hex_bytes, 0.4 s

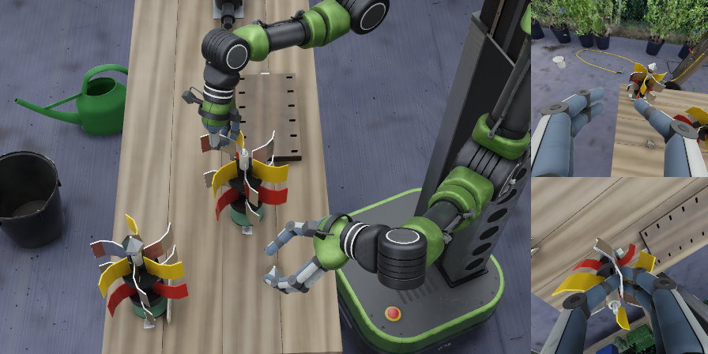R -93 1291 992, 9 99 10, 43 -13 89, 0, tips 0 -6 145, 12 8 146, -12 7 147. L 9 1119 596, -83 56 -6, -7 0 100, 40, tips 0 29 145, 12 -28 147, -12 -28 147. Base. Camera 1543, 0 82 57, 100 1 0

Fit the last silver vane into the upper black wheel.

7EA7EC801800800800FFF800800800800800800800800800800800800800800800AFC800800800800800800800800800800800800
